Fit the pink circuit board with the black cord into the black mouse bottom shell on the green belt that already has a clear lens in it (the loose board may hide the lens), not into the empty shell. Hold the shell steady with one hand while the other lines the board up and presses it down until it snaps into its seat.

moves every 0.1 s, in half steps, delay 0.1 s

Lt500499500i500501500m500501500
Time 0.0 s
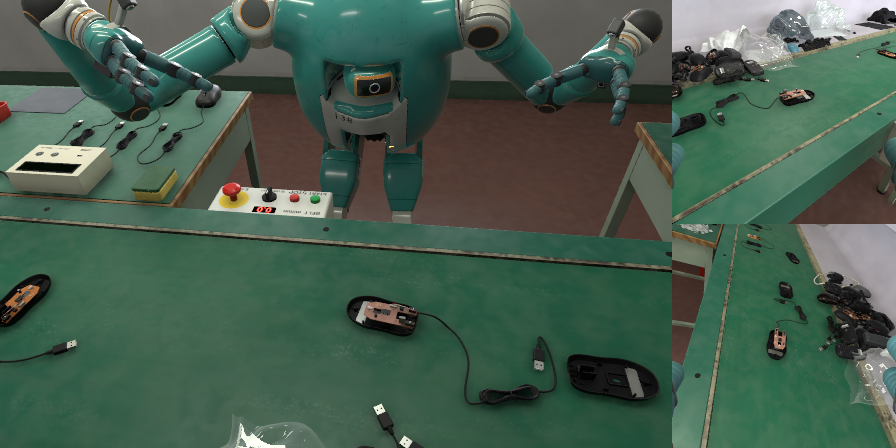C540 R437571414583541461477462410126t500425646i512574647m488574647e384605482 L598595438431527433431504573126t500575645i512426647m488426647e627633527

R506506496502502500500 L494502490502500500500t500491500i500509500m500509500
R514514489504508502500 L483504477504498498500t500488500i500512500m500512500
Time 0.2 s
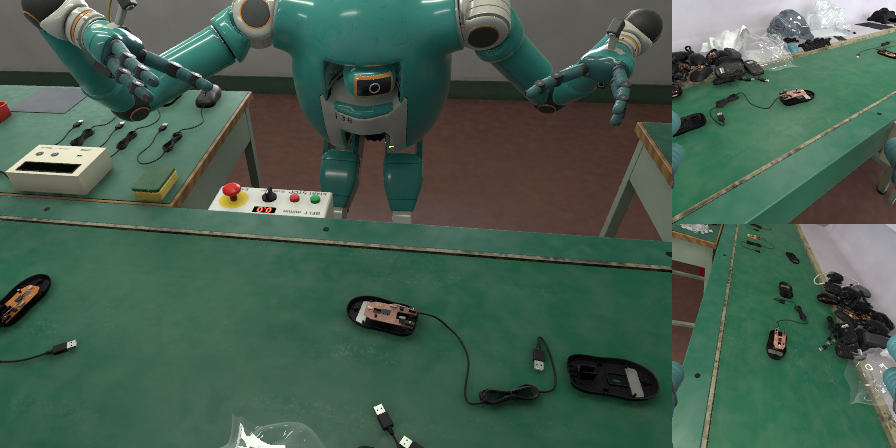C540 R438571413583541461476463410126t500425646i512574647m488574647e384605482 L598595437431528433431504573126t500573646i512428647m488428647e627633527

R525526479508514502500 L466508457508498496500t500489500i500511500m500511500
R535536468510520504500 L451510438512496493500t500491500i500511500m500511500
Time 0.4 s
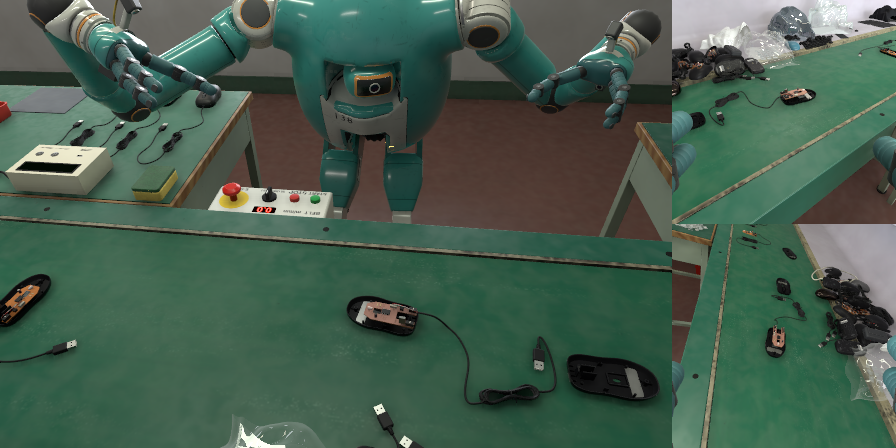C540 R439573412581542459473464411126t500425646i512574647m488574647e384606482 L596596434432530433431503572113t500566646i512436647m488436647e628633526

R542546462512526503500 L441514424514494493500t500493500i500511500m500511500
R546548460514528503500 L437516421514494493500t500494500i500511500m500511500
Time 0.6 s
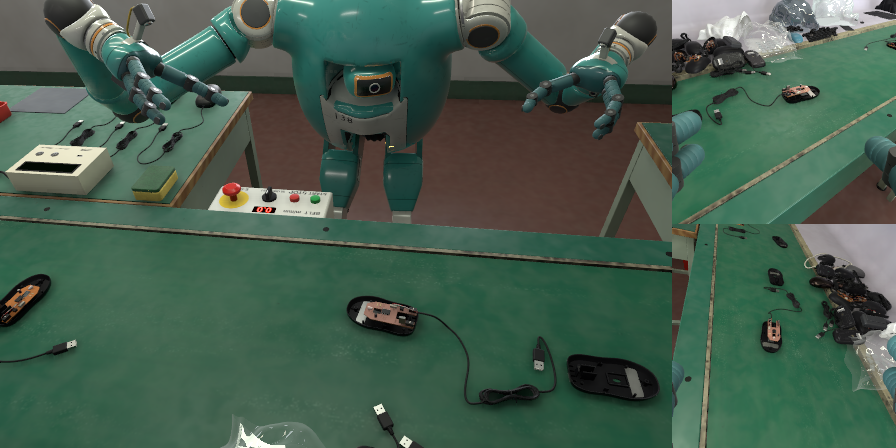C540 R445579407575546453464469412126t500425646i512574647m488574647e385607482 L588598424434536434429501571100t500560646i512443647m488443647e634628517

R548550460514528503500 L433516421514494491500t500494500i500511500m500511500
R548552458514528505500 L431516421516494491500t500494500i500511500m500511500
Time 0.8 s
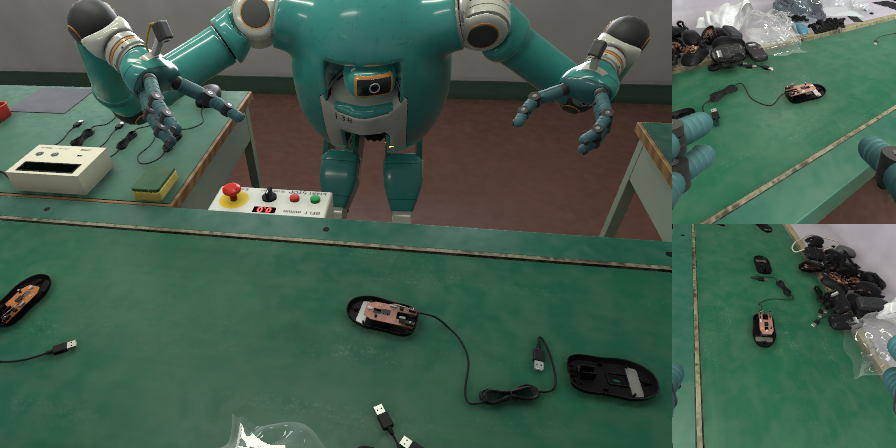C540 R450584403570550448456473415126t500425646i512574647m488574647e386607481 L581600416437542435428499570090t500556646i512449647m488449647e639624507

R546554460514530505500 L429518421516492493500t500493500i500511500m500511500
R546554460514530505500 L427520423516492491500t500492500i500512500m500512500
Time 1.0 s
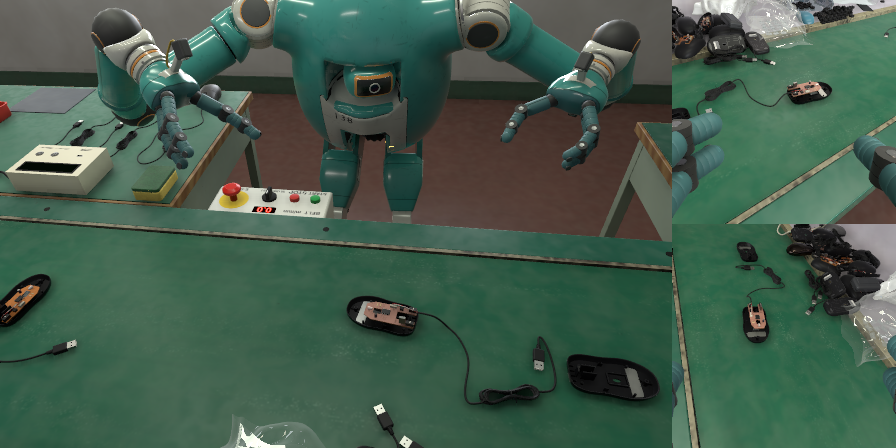C540 R455590398563554444447477418126t500425646i512574647m488574647e387607478 L573602407439547436426497568080t500553646i512456647m488456647e642617496

R546554460514528503500e530510463 L425522425516494491500t500491500i500512500m500512500
R544554460514528503500e536514458 L425524425516494491500t500491500i500505500m500505500e491442378
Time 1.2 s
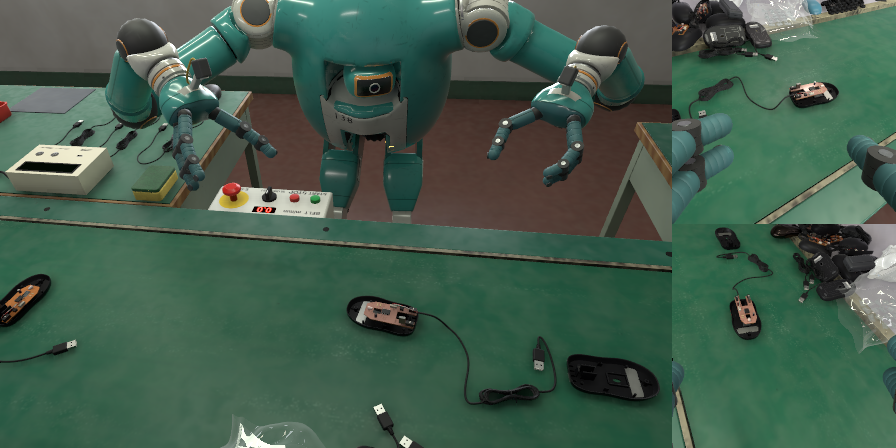C540 R458595395557557441441479422126t500425646i512574647m488574647e388607476 L567604401442552437425496566071t500549646i512461647m488461647e643614489

R542558462514528505500 L425526427516492491500t500491500i500505500m500505500e475452379
R543560464514530505500 L423526429518492491500t500491500e459466380
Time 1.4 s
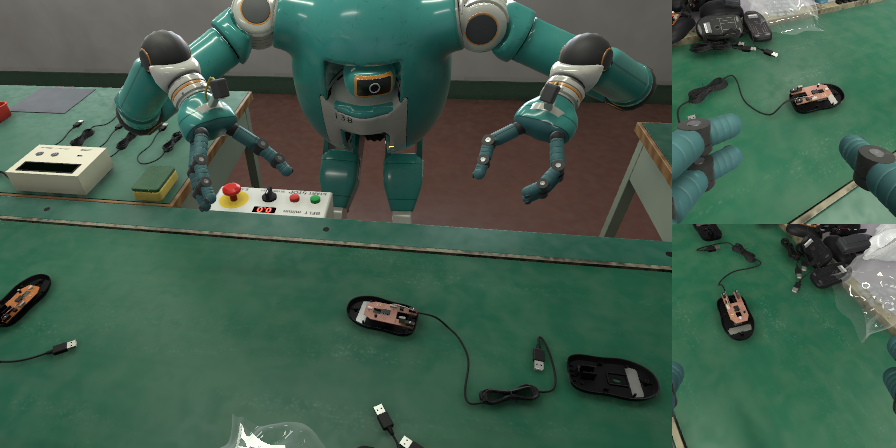C540 R463601390550561439433483428126t500425646i512574647m488574647e392608472 L559607393445557439424495564062t500544646i512465647m488465647e643607476

R543558464514530503500 L423530431518494491500t500500499e439488385
R543560464516528505500 L421534433518494491500t500493499i500508499m500508499e421508391
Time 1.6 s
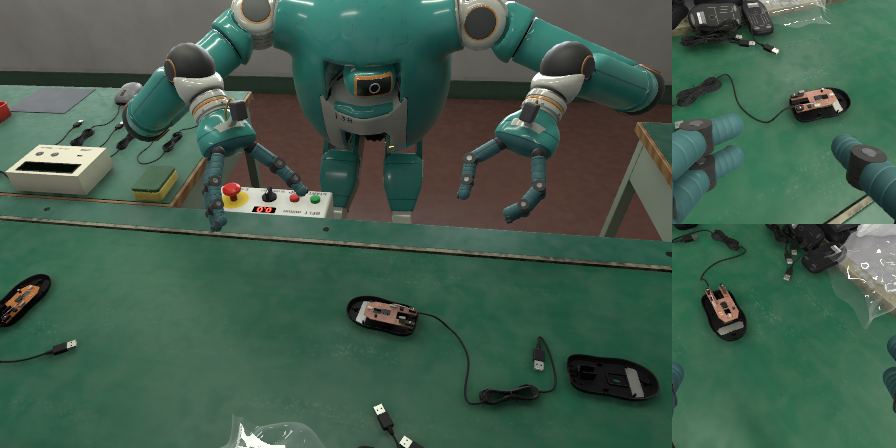C540 R467608386542566437426485435126t500425646i512574647m488574647e397610467 L551610386449563442422493562055t500539646i512467647m488467647e638603463

R541560464514528505500 L419538437518492491500t500496500i500501500m500501500
R539562466514528505500 L417542439518492491500t500493499i500504499m500504499
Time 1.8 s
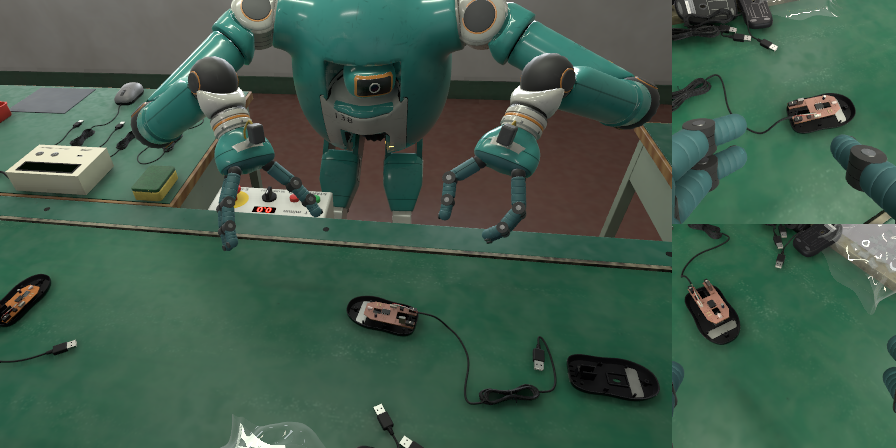C540 R472614382534570438420487442126t500425646i512574647m488574647e403611462 L543614379452569445420492559051t500538645i512470647m488470647e630604451

R535564470514528503500 L422548445516494491500t500497500i500497500m500497500
R533562473514526503500 L428552451516494491500t500499500
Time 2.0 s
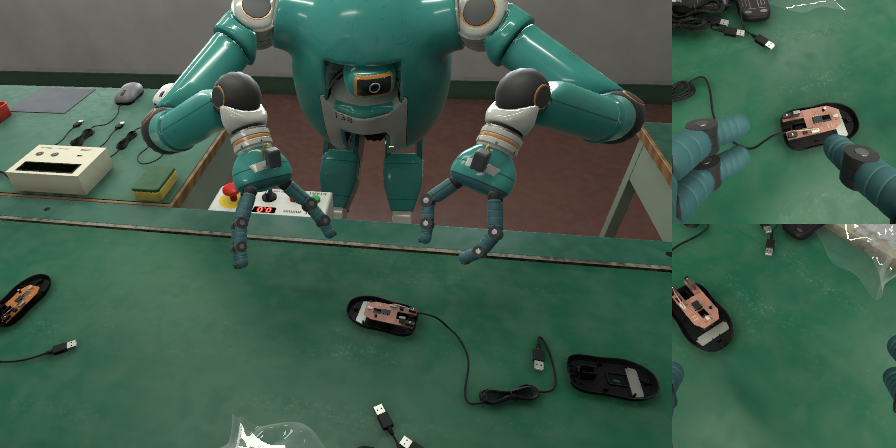C540 R476623378525575439413490452126t500425646i512574647m488574647e412613457 L532621371457575449418490556046t500533645i512470646m488470646e615606438

R529556477512522503500 L440550459514496493500
R521546481508518504500 L454544466512496493500
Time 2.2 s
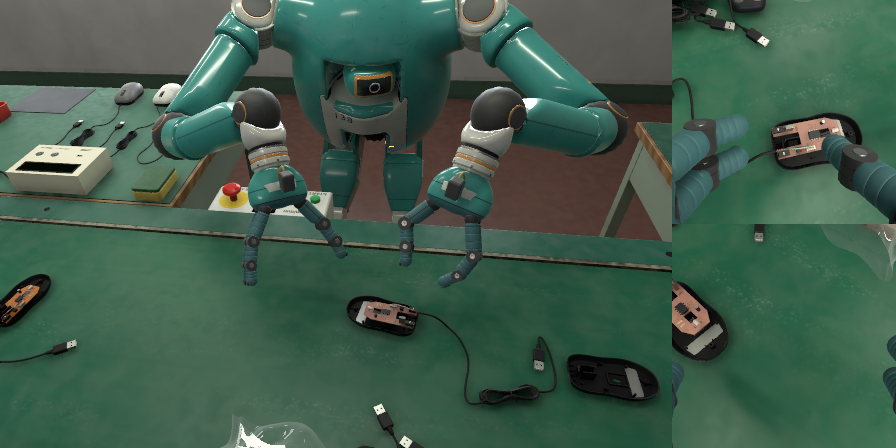C540 R479628376520578440410491458126t500425646i512574647m488574647e415614455 L527625367459578452417490554048t500533645i512469646m488469646e610607435

R515534487506514504500 L469536475508496496500
R510522492504510502500 L479526485504498498500
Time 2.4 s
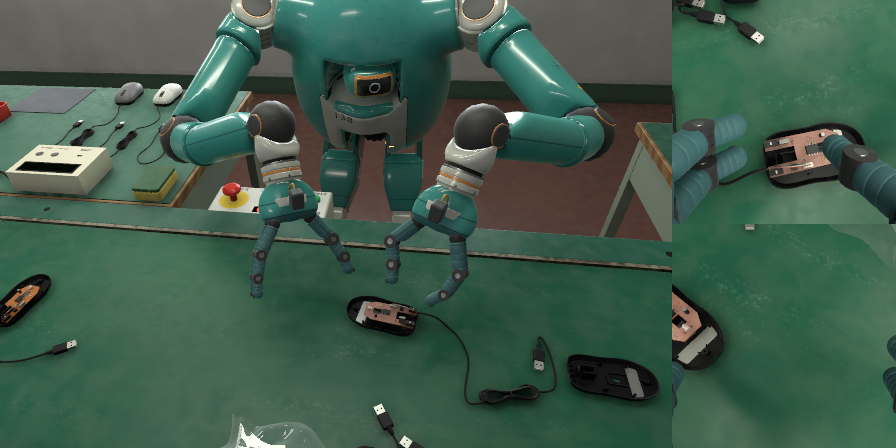C540 R481634373514580442407490464126t500425646i512574647m488574647e421615452 L522630363462581455415489552049t500534645i512468646m488468646e601608431

R506514496502506500500e516510497 L490516492
hold
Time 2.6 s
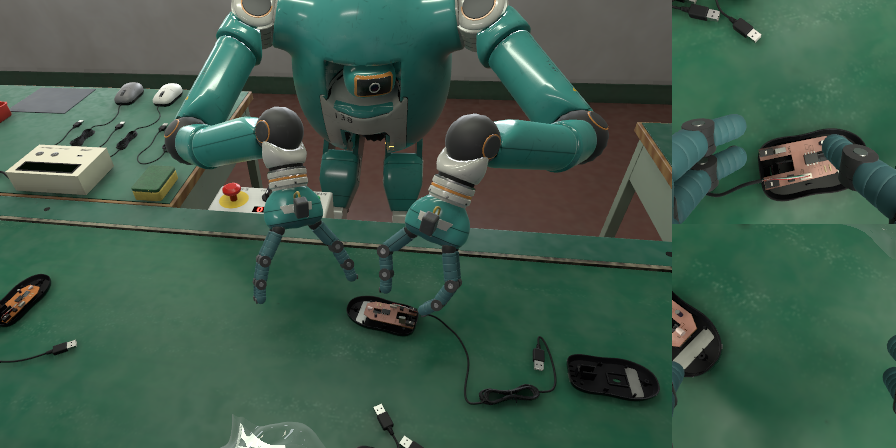C540 R482635373513580442406490466126t500425646i512574647m488574647e422615452 L521632363463582456415489552049t500534645i512468646m488468646e600608430

hold
hold
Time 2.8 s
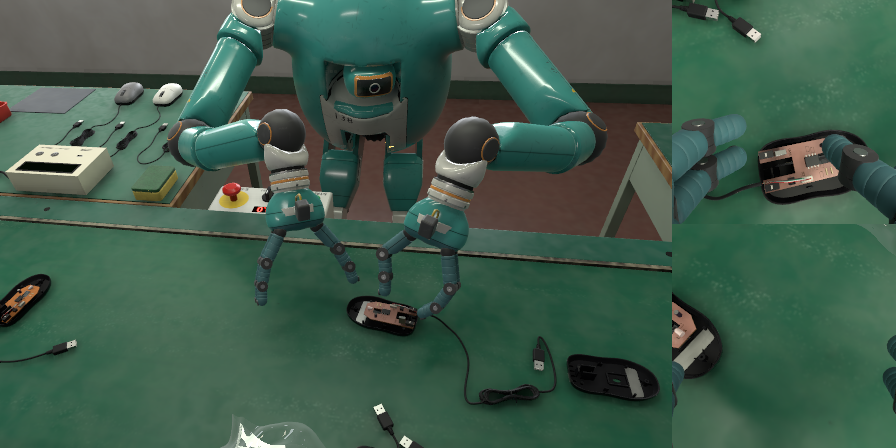C540 R482636373512581442406491467126t500425646i512574647m488574647e423616452 L521633362463581456415489552049t500534645i512468646m488468646e600609430

R500502498 L500502500502498500500t500499500i500501500m500501500
R501510488 L502512498t500495500i500505500m500505500
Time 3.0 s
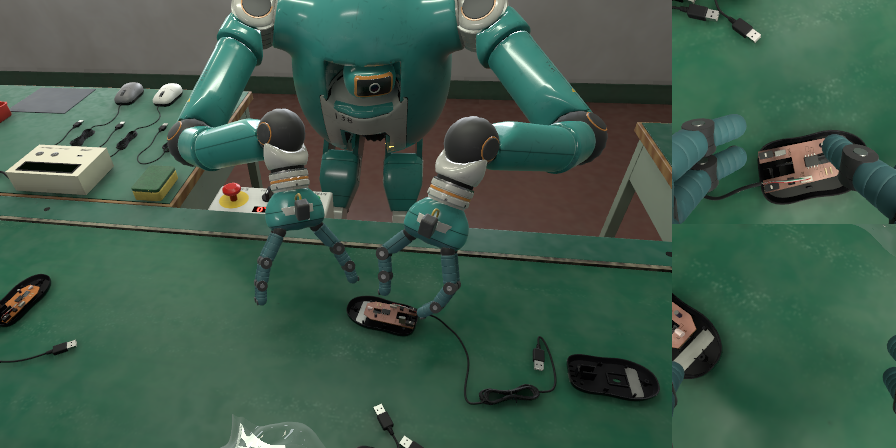C540 R482636373513580442406491467126t500425646i512574647m488574647e423616452 L521633362463582456415489552049t500533645i512468646m488468646e599609430

R503520478 L502524496
R503528476 L504534496500498500500t500495500i500505500m500505500
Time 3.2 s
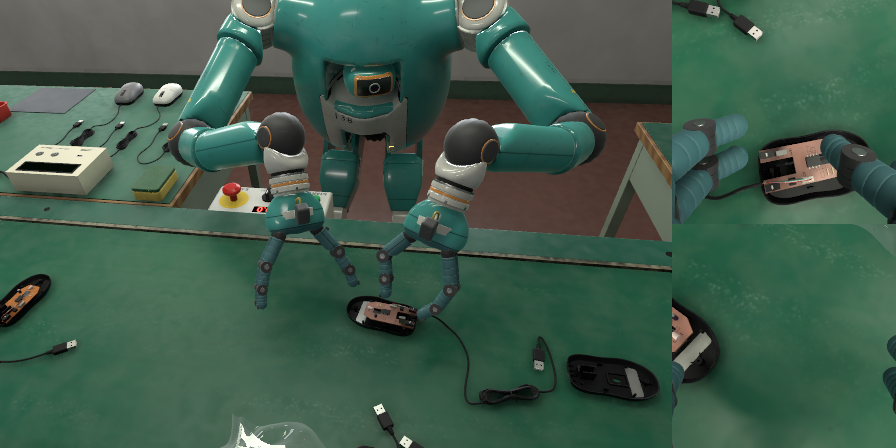C540 R482638370512581442406491467126t500425646i512574647m488574647e424616452 L521635362463582456415489551042t500530645i512471646m488471646e599610430

R501530482 L502536496500496500500i500502500m500502500
R502526490 L502532498t500494498i500504499m500504499
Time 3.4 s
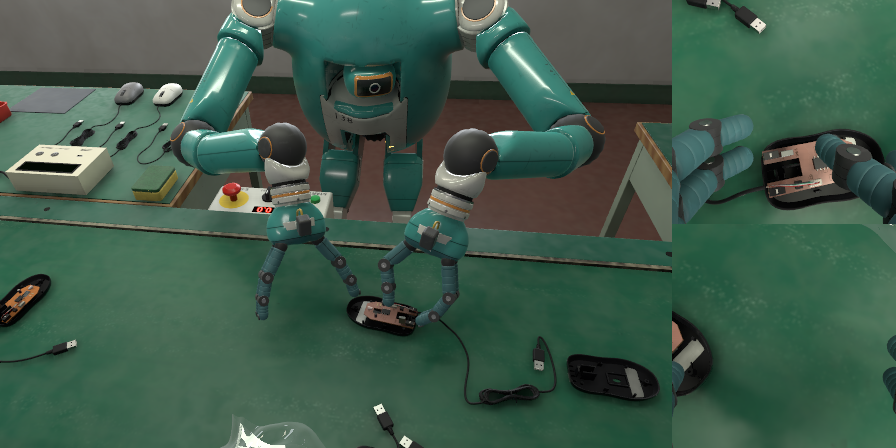C540 R482640369513581442406491467126t500425646i512574647m488574647e424616452 L521638362463582456414489550039t500529645i512473646m488473646e600610431

R500520496 L500526500500498500500t500498500i500501500m500501500
R500516500 L500518500t500495499i500504499m500504499
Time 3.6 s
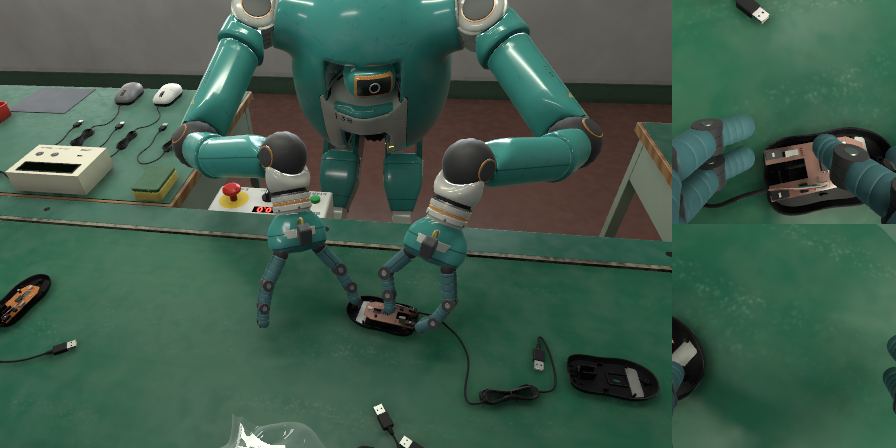C540 R482643368513581442406491467126t500425646i512574647m488574647e425618452 L521642361464582455414489549034t500525644i512474646m488474646e599613432

R500516500 L500512500t500502501i500500501m500500501
R500514500
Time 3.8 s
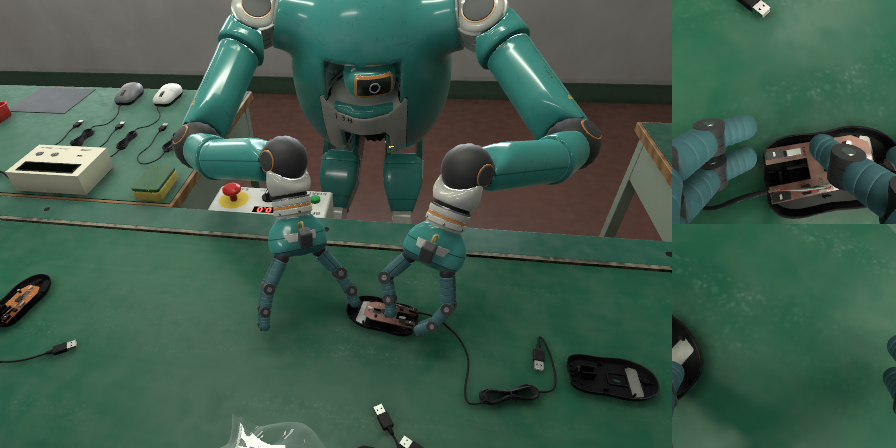C540 R482645368513580442406491467126t500425646i512574647m488574647e425618452 L521643361464582455414489549032t500524645i512476646m488476646e599613432

R500512500
L500502500
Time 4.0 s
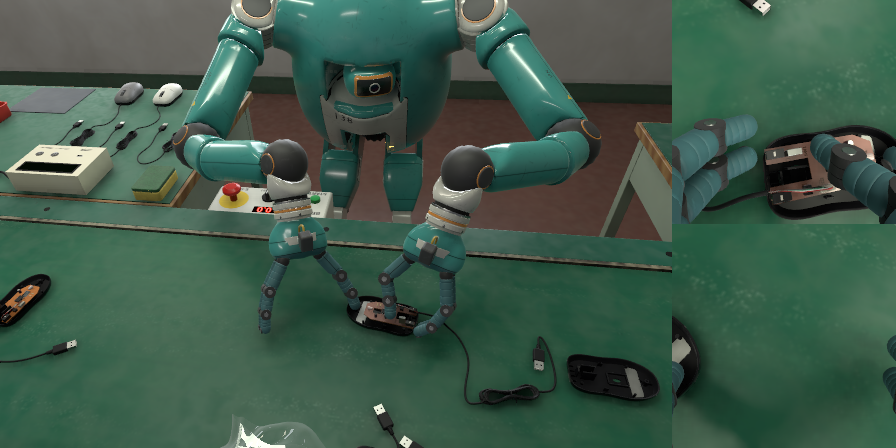C540 R482646368513580442406491467126t500425645i512574647m488574647e425619453 L521643361464582455414489549035t500527645i512474647m488474647e599613432

hold
hold
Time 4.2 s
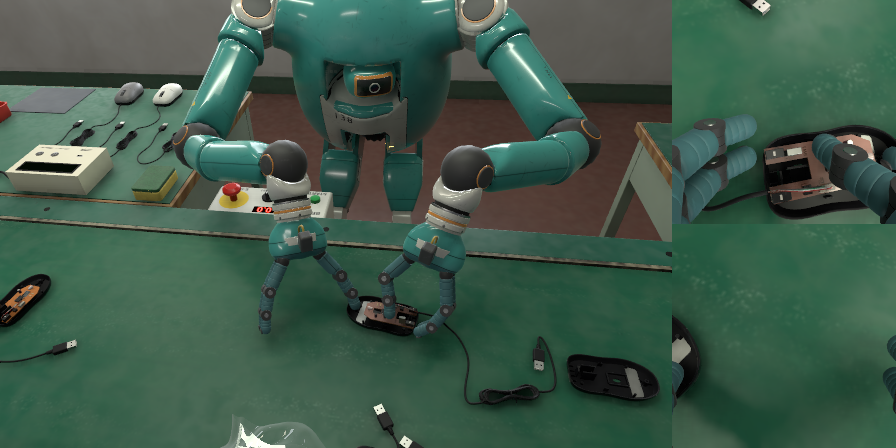C540 R482646368513580442406491467126t500425645i512574647m488574647e425619453 L521644362464582455414489549036t500527645i512474647m488474647e599613432

hold
Lt500496500i500505500m500505500
L502500498t500490500i500506500m500506500
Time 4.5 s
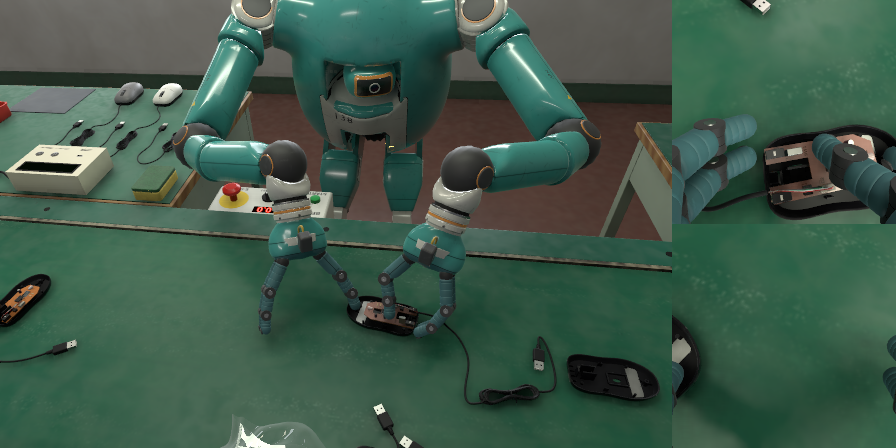C540 R482646368513580442406492467126t500425645i512574647m488574647e425619453 L521644361464582455414489549036t500527645i512474647m488474647e599613432

Lt500490500
Lt500495500i500506500m500506500
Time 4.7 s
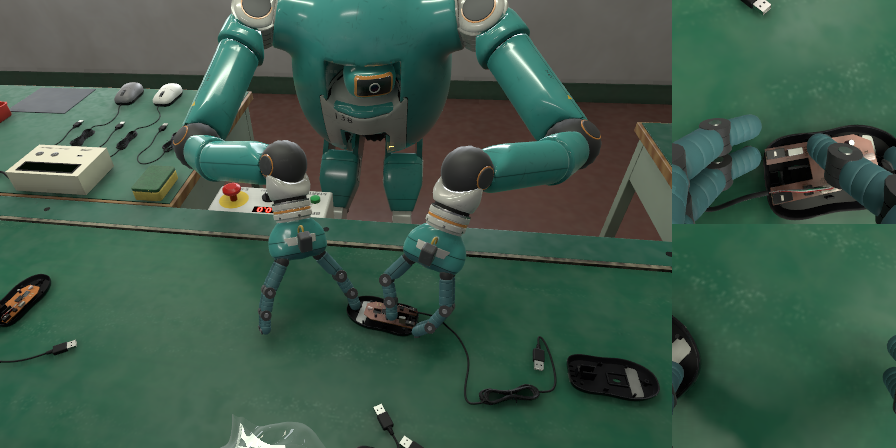C540 R482646368513580442406492467126t500425645i512574647m488574647e425619453 L522644361464582455414489549024t500520645i512479647m488479647e599613432

Li500502500m500502500
Lt500497499i500504499m500505499
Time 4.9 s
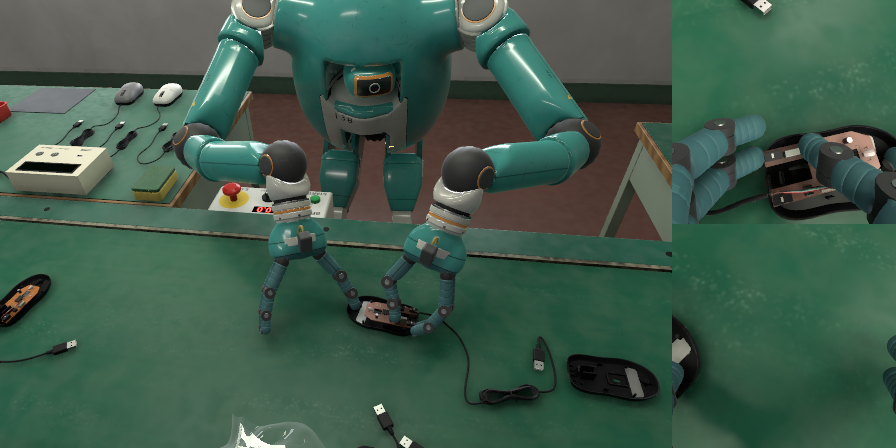C540 R482646368513580442406492467126t500425645i512574647m488574647e425619453 L522644361464582455414489549021t500519646i512482647m488481647e599613432

Lt500496498
Lt500495499i500504499
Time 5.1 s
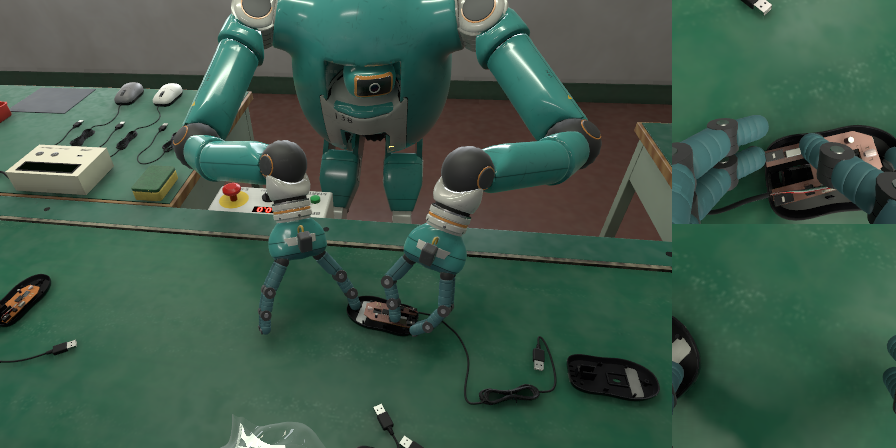C540 R482646368513580442406492467126t500425645i512574647m488574647e425619453 L522644361464582455414489549019t500518645i512483646m488481647e599613432

Lt500496499
Lm500504498
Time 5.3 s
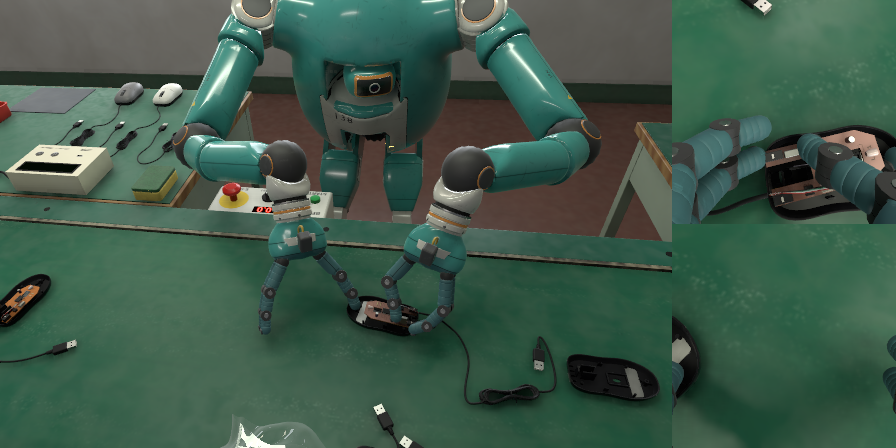C540 R482646368513580442406492467126t500425645i512574647m488574647e425619453 L522644361464582455414489549017t500517645i512484646m488481647e599613432

L498500500500500498500t500496499m500505499
L494498502498506492500
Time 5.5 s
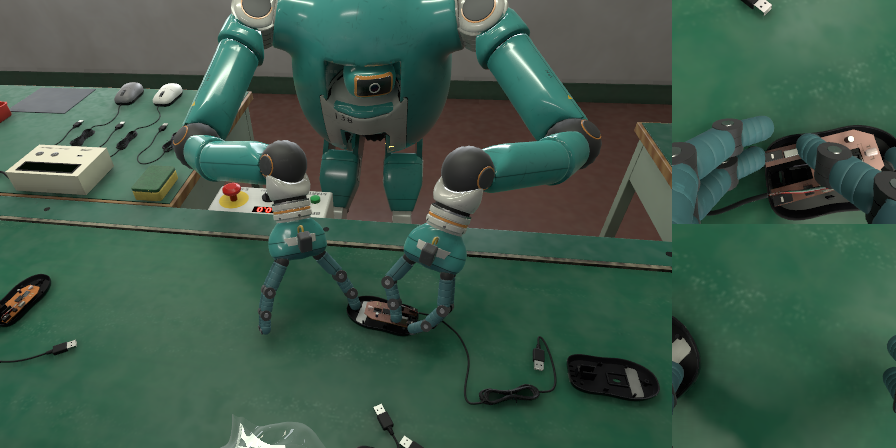C540 R482646368513580442406492467126t500425645i512574647m488574647e425619453 L522644361465582455414490549016t500517645i512486646m488481647e599613432

L492498504493512488500m500506499
L492498506493514488500
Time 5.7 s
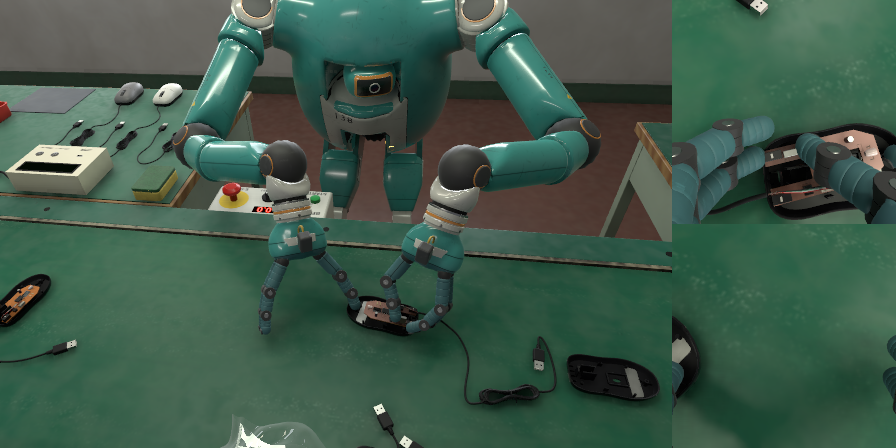C540 R482646368513580442406492467126t500425645i512574647m488574647e425619453 L521644362466583455415493552016t500516645i512486646m488481647e599613432

L492498506495512488500
hold
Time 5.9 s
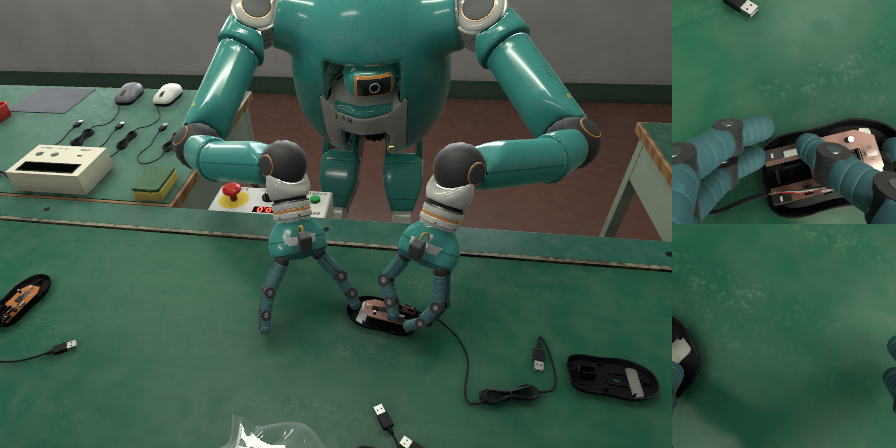C540 R482646368513580442406492467126t500425645i512574647m488574647e425619453 L520643362468583455418499557016t500516645i512486646m488481647e598611431

hold
R500506500 L500498500500500500500
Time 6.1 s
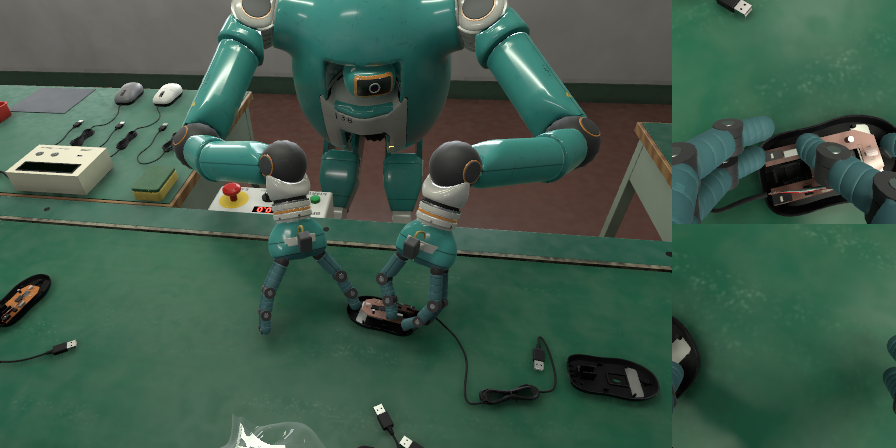C540 R482646368513580442406492467126t500425645i512574647m488574647e425619453 L520643363468583455418500558016t500516645i512486646m488481647e598611431

hold
Rt500501501
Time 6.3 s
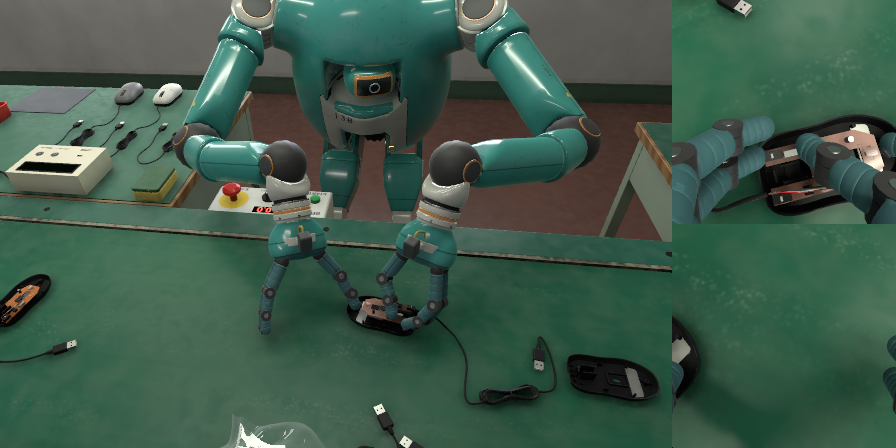C540 R482646368513580442406492467126t500425645i512574647m488574647e425619453 L520643363468583455418500558016t500516645i512486646m488481647e598611430

hold
L498502500500500496500
Rt500501500 L496504500497498486500
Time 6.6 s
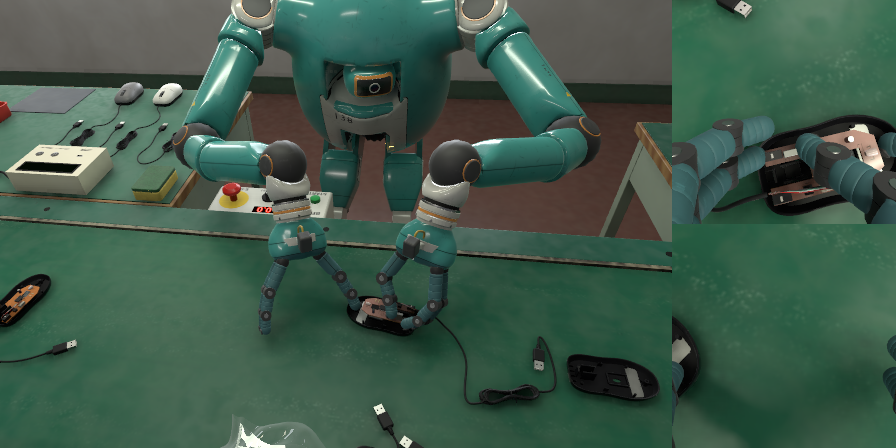C540 R482646368514580442406492467126t500425646i512574647m488574647e425619453 L520643363469584455418501558016t500516645i512486646m488481647e598611430

L496508500497498484500
L498510500500500492500
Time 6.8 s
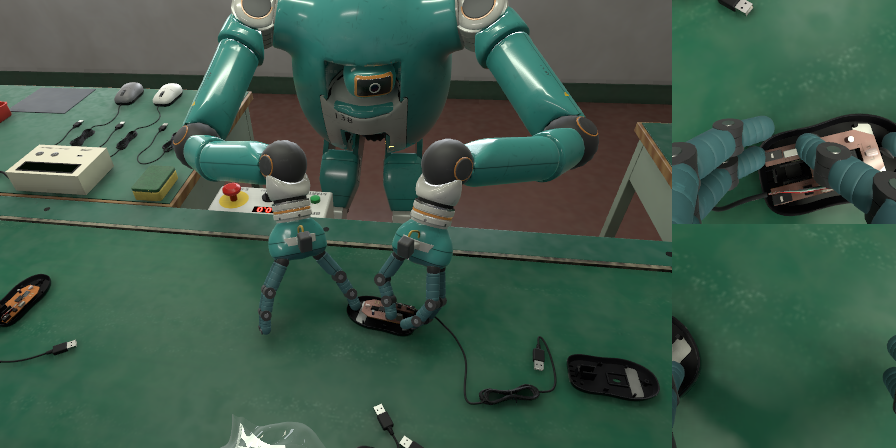C540 R482646368514580442406492467126t500425646i512574647m488574647e425619453 L519643363474585454418506557016t500516645i512486646m488481647e596610429

L500510500
hold
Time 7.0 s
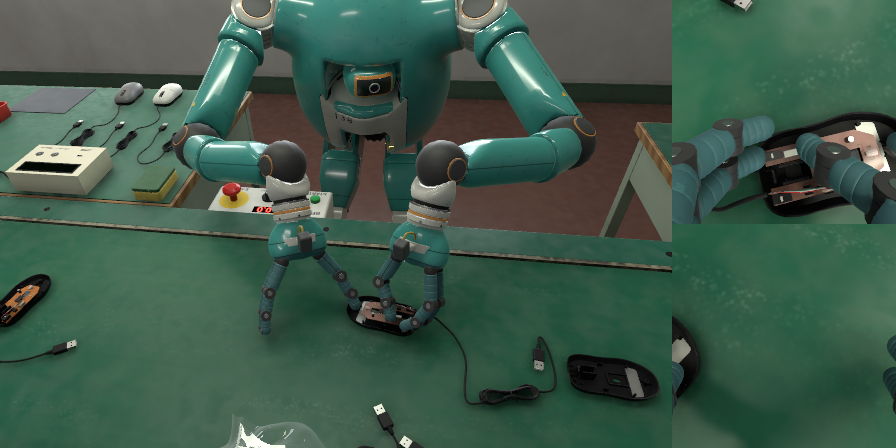C540 R482646368514580442406492467126t500425645i512574647m488574647e425619453 L519645363475585454418507557016t500516645i512486646m488481647e595610429

hold
L500502500t500498500i500501500m500505499
L500500500t500499500i500501500m500502500
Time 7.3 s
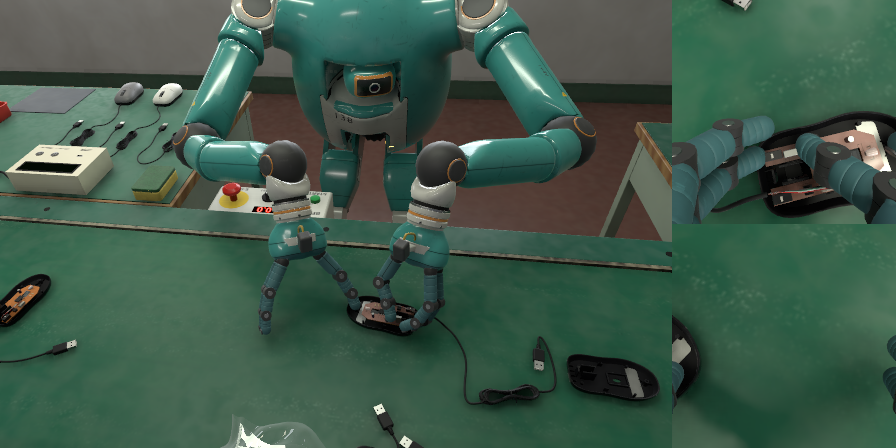C540 R482646368514580442406492467126t500425645i512574647m488574647e425619453 L519645363475585454418508557016t500516645i512486646m488481647e595610429

L500496500498502494500t500501500i500499500m500499500
L500490500495502488500t500502500i500497500m500498500
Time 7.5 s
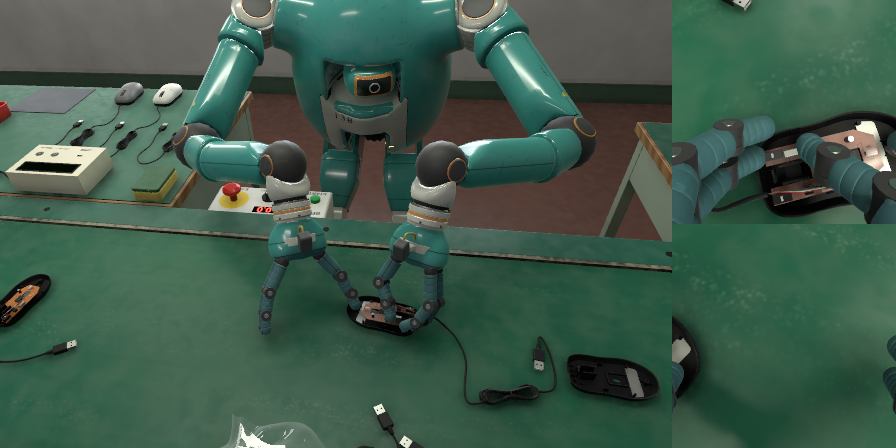C540 R482646368514580442406492467126t500425645i512574647m488574647e425619453 L519645363476585454418508557016t500517646i512486646m488481648e595610429

L498486504491504484500t500504499i500495500m500496499
L500486510489504480500t500504499i500494500m500496499
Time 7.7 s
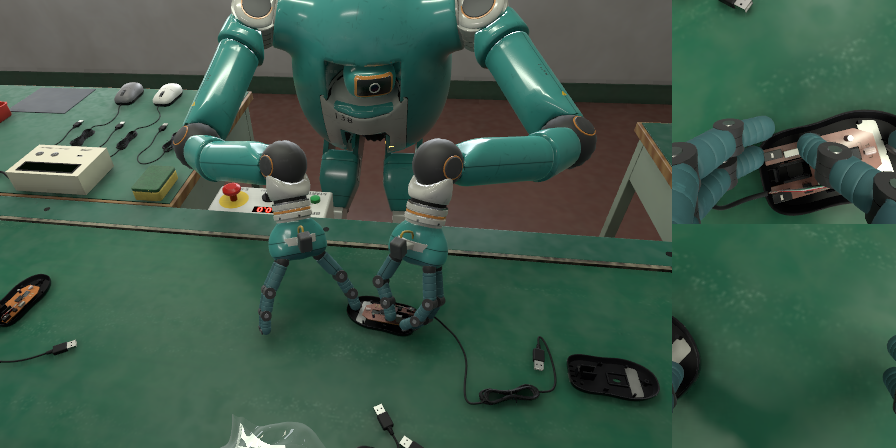C540 R482646368514580442406492467126t500425645i512574647m488574647e425619453 L519643363480585452420513558019t500518646i512485646m488479648e594608428

L502490510491504482500t500510500i500489500m500491499
L500498508493502486500i500490501m500494500
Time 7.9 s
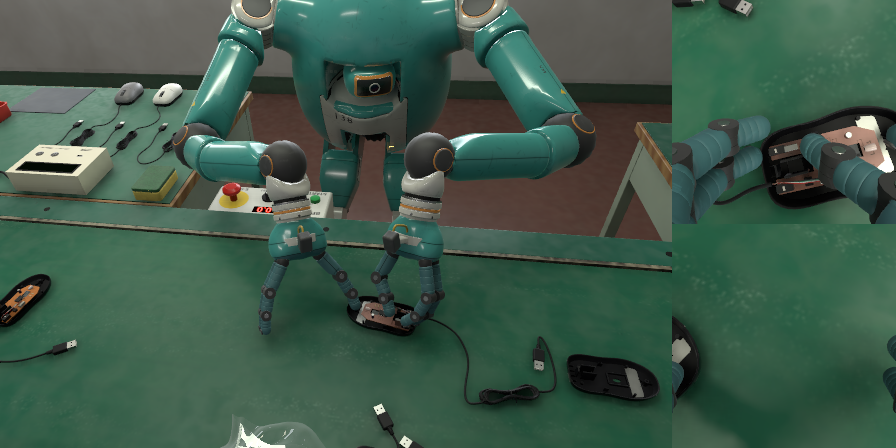C540 R482646368514580442406492467126t500425645i512574647m488574647e425619453 L519642364484585449421520559023t500520645i512482646m488478647e594608427

L500502504t500507501
Lm500499500
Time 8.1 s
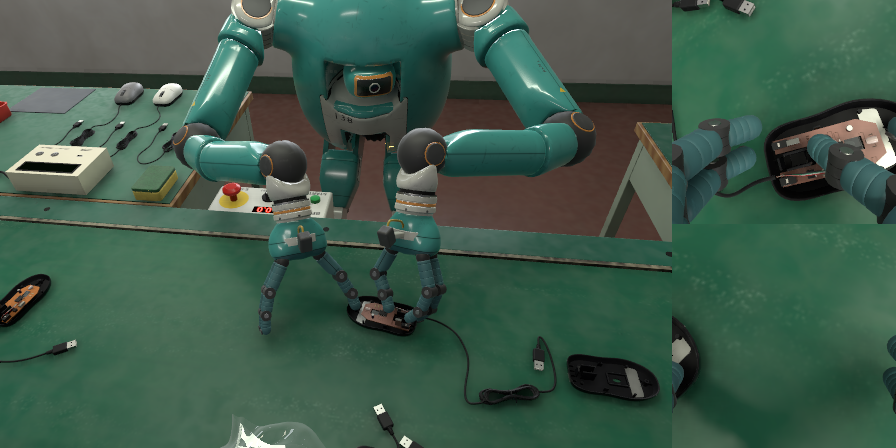C540 R482646368514580442406492467126t500425645i512574647m488574647e425619453 L520642365488584447423526559036t500527645i512475646m488472647e593607427

Li500498500
Lt500501500
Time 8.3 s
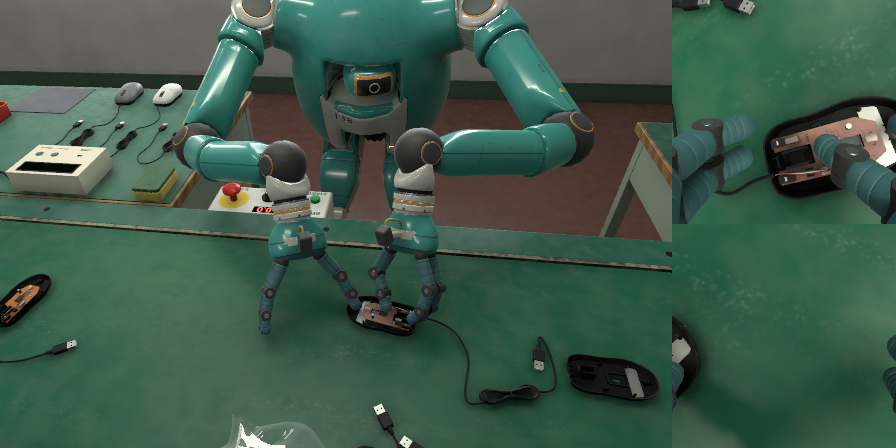C540 R482646368514580442406492467126t500425645i512574647m488574647e425619453 L520642365489584447423526559039t500529646i512473647m488472647e593607427

L500500500
hold
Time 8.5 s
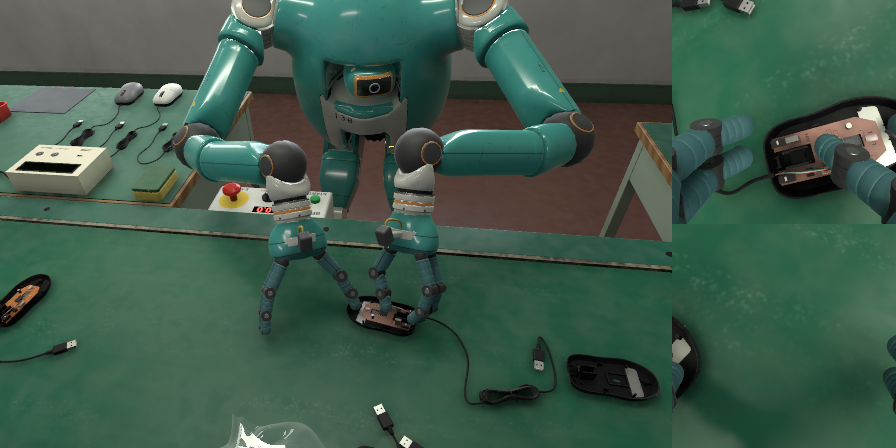C540 R482646368514580442406492467126t500425645i512574647m488574647e425619453 L520642365489584447423526559040t500529646i512472647m488472647e593607427

L500502500
L500508500
L500512498
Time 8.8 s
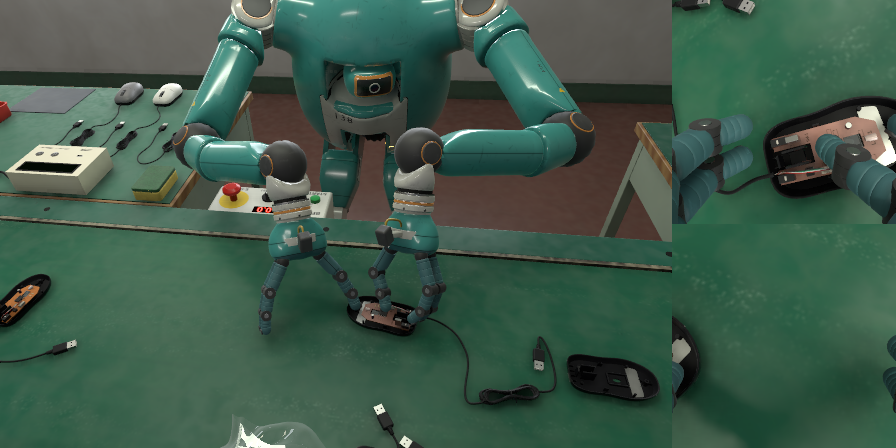C540 R482646368514580442406492467126t500425645i512574647m488574647e425619453 L520642365488584447423526559040t500529646i512472647m488472647e593607427

Rt500501501 L500514498e496512504
L500514500
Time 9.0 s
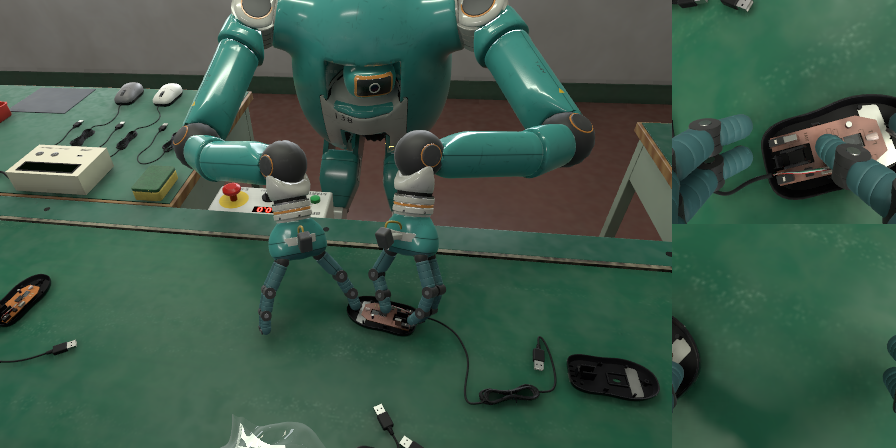C540 R482646368514580442406492467126t500425645i512574647m488574647e425619453 L520643365488584447423526559040t500529646i512472647m488472647e593608427

L502518500
L502522500
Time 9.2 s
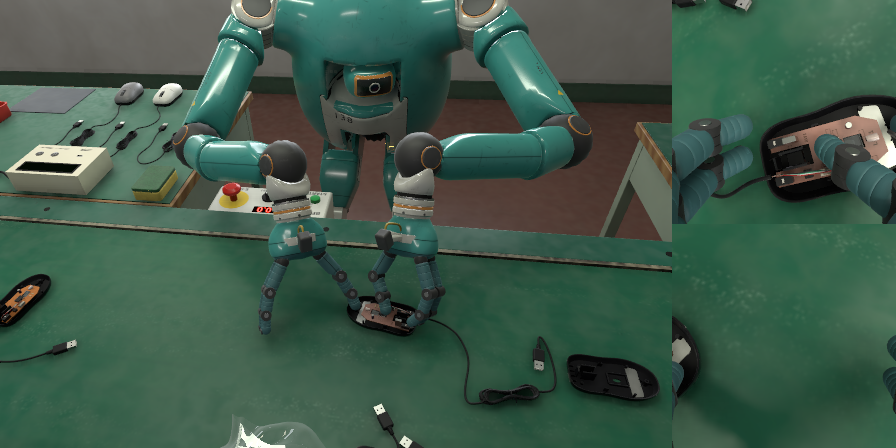C540 R482646368513580442406492467126t500425646i512574647m488574647e425619453 L519644365488584447423526559039t500528645i512472647m488472647e593609428

L504524500
Rt500501500 Lt500503501
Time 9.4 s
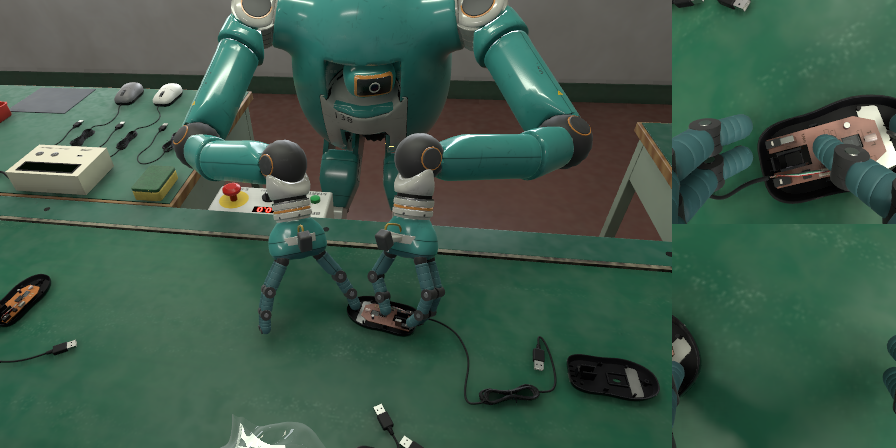C540 R482646368513580442406492467126t500425646i512574647m488574647e425619453 L519644365487584447423526559038t500527645i512472647m488472647e593609428

L504522498t500504502
Lt500505502
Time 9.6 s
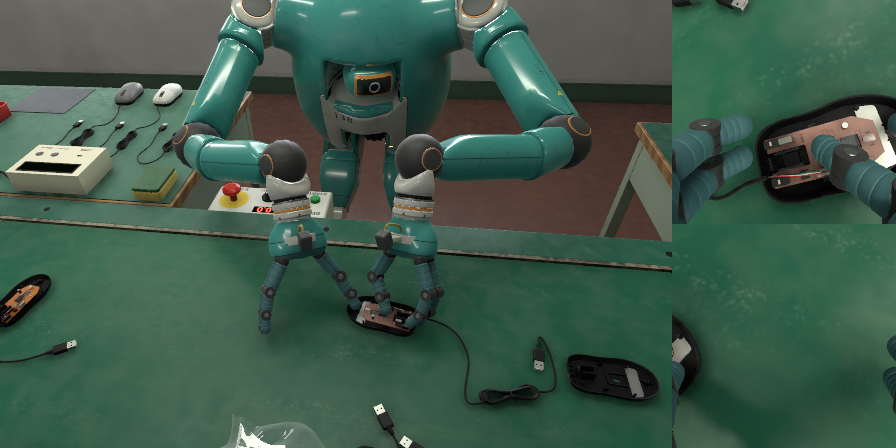C540 R482646368513580442406492467126t500425646i512574647m488574647e425619453 L519644365487584447423525559037t500526644i512472647m488472647e593609428

Lt500506502
Lt500507502
R498504500 L506514498t500508503
R498502500 L506502498
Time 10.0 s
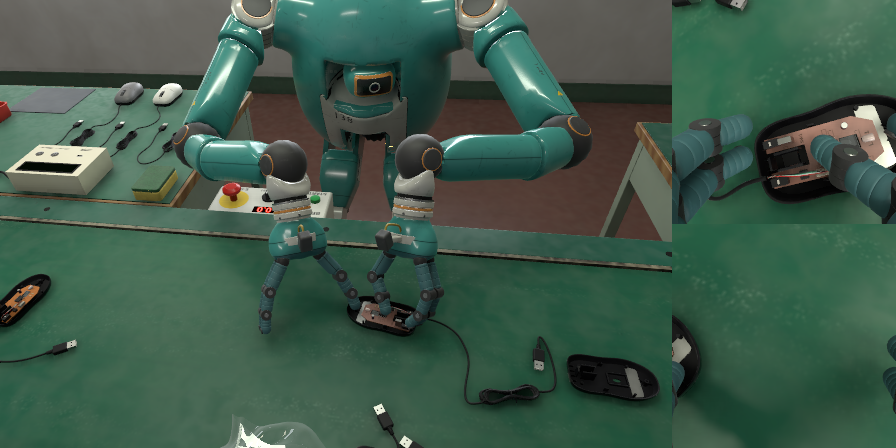C540 R482646368513580442406492467126t500425646i512574647m488574647e425619453 L519644365487584447423525559037t500526644i512472647m488472647e593609428

R498494500 L504482502t500508502
R498484500 L502458508
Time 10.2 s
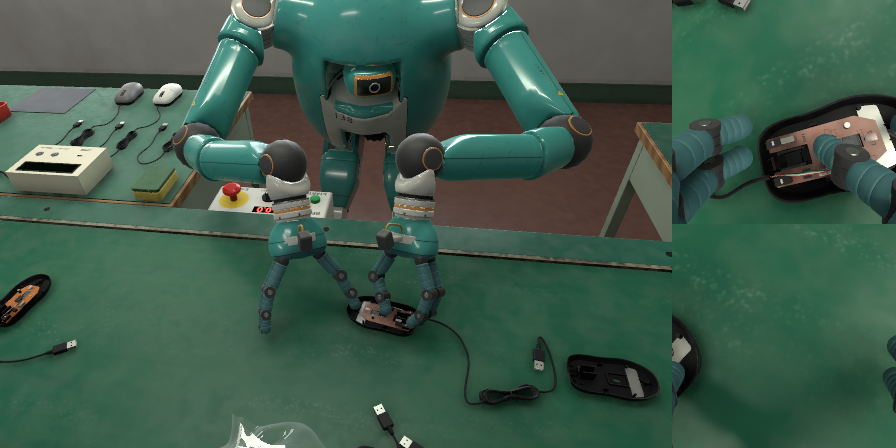C540 R482646368513580442406492467126t500425646i512574647m488574647e425619453 L520644365487584447423525559040t500529646i512472647m488472647e593609428

R498466508500500502500 L503436516t500501500
R497444518t500499500 L505430524500500498500t500496499
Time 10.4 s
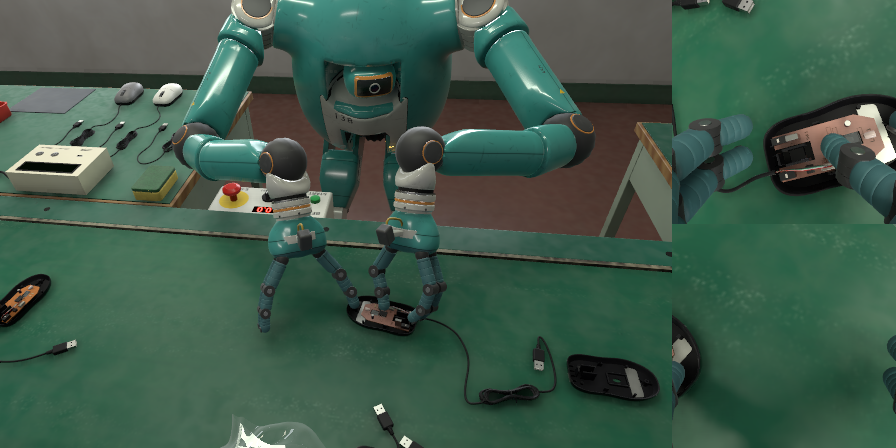C540 R482644368513581442406491467126t500426646i512574647m488574647e424617452 L520638366488584447423526559045t500534647i512472647m488472647e593605426

R493434532e488484497 L507434534
R490440548 L510440544
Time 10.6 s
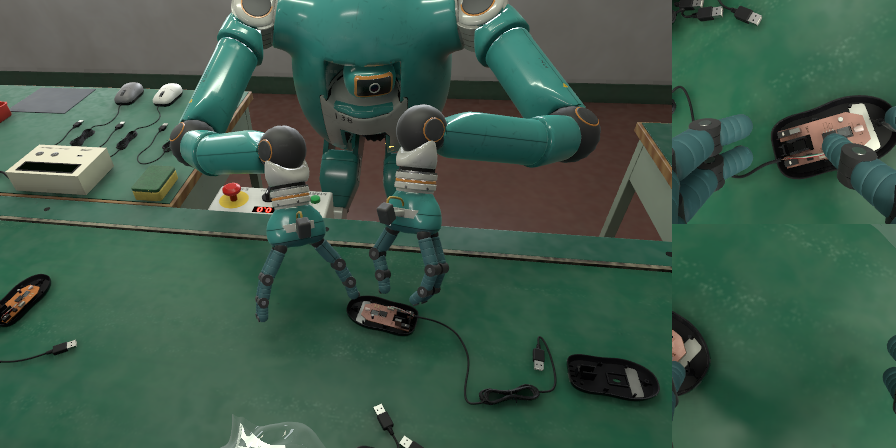C540 R482637371512580442406491467126t500425646i512574647m488574647e423615452 L521630369489584447424526559043t500532646i512472647m488472647e594602425

R488454553 L510454546
R490468544 L508468538
